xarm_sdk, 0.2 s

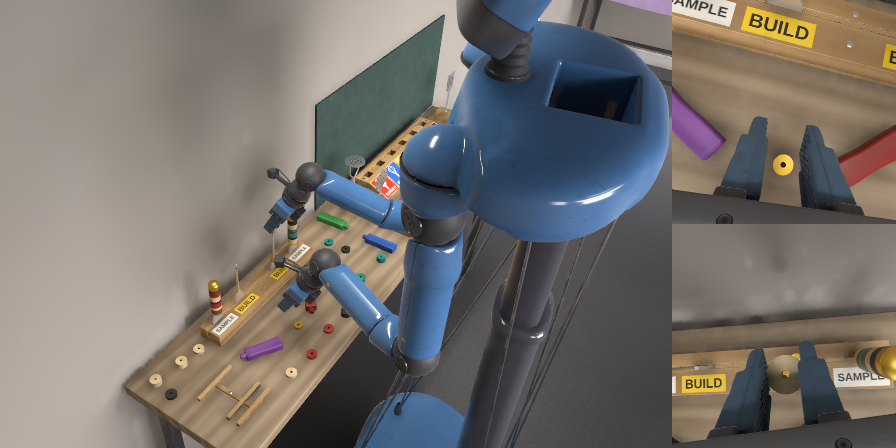R 571 -112 202, 50 1 -86, -8 -99 -6, 26. L 452 47 95, 50 -6 -87, -12 -99 0, 29. Base. Camera -54 1046 1296, 27 -72 -64, -93 -38 3
right.set_servo_cartesian([570.9, -111.7, 201.9, -176.1, -30.0, -6.8])
right.set_gripper_position(234)
left.set_servo_cartesian([452.5, 47.3, 94.8, -179.9, -30.0, -7.1])
left.set_gripper_position(259)
base.move(0.0, 0.0, 0.0)

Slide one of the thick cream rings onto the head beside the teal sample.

right.set_servo_cartesian([575.2, -112.3, 198.4, -176.0, -30.1, -6.9])
right.set_gripper_position(3)
left.set_servo_cartesian([452.3, 47.2, 94.8, -179.9, -30.0, -7.1])
base.move(0.1, 0.1, 0.0)
